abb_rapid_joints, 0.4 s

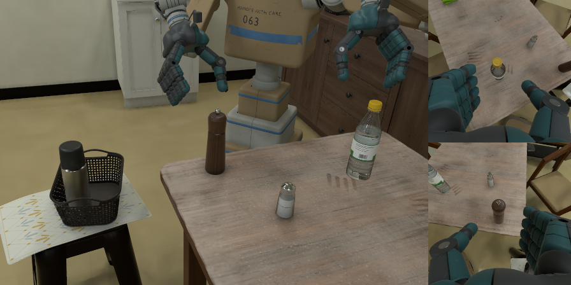R joints 62 2 77 34 -93 65, 718 54 966, 38 56 -73, 83 -56 0, 102, tips 0 -65 180, 43 62 184, 14 62 184, -14 62 184, -43 62 184. L joints 28 83 124 66 -95 148, 523 445 1020, 54 21 -82, 35 -94 -1, 101, tips 0 65 180, 43 -62 184, 14 -62 184, -14 -62 184, -43 -62 184. Torso joints 390. Camera 1611 524 1369, -79 -37 -49, -45 89 4
T_ROB_R: MoveAbsJ [62.5,2.2,76.8,34.0,-93.5,65.5], vmax, fine, tool0;
T_ROB_R: g_MoveTo 101.5;
T_ROB_R: Set_thumb [0.0,-65.2,180.2];
T_ROB_R: Set_index [42.7,62.1,183.7];
T_ROB_R: Set_middle [14.2,62.1,183.7];
T_ROB_R: Set_ring [-14.2,62.1,183.7];
T_ROB_R: Set_little [-42.7,62.1,183.7];
T_ROB_L: MoveAbsJ [28.1,82.6,124.2,66.4,-95.5,148.2], vmax, fine, tool0;
T_ROB_L: g_MoveTo 101.3;
T_ROB_L: Set_thumb [0.0,65.0,180.5];
T_ROB_L: Set_index [42.7,-62.0,183.8];
T_ROB_L: Set_middle [14.2,-62.0,183.8];
T_ROB_L: Set_ring [-14.2,-62.0,183.8];
T_ROB_L: Set_little [-42.7,-62.0,183.8];
Set_torso [390.1];

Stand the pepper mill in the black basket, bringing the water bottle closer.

T_ROB_R: MoveAbsJ [64.8,-3.0,62.9,28.6,-81.9,60.5], vmax, fine, tool0;
T_ROB_R: g_MoveTo 78.5;
T_ROB_R: Set_thumb [0.0,-46.3,180.3];
T_ROB_R: Set_index [42.7,50.4,183.8];
T_ROB_R: Set_middle [14.2,50.4,183.8];
T_ROB_R: Set_ring [-14.2,50.4,183.8];
T_ROB_R: Set_little [-42.7,50.4,183.8];
T_ROB_L: MoveAbsJ [24.5,67.7,118.0,50.9,-95.8,138.3], vmax, fine, tool0;
T_ROB_L: g_MoveTo 85.6;
T_ROB_L: Set_thumb [0.0,51.0,180.5];
T_ROB_L: Set_index [42.7,-55.2,183.8];
T_ROB_L: Set_middle [14.2,-55.2,183.8];
T_ROB_L: Set_ring [-14.2,-55.2,183.8];
T_ROB_L: Set_little [-42.7,-55.2,183.8];
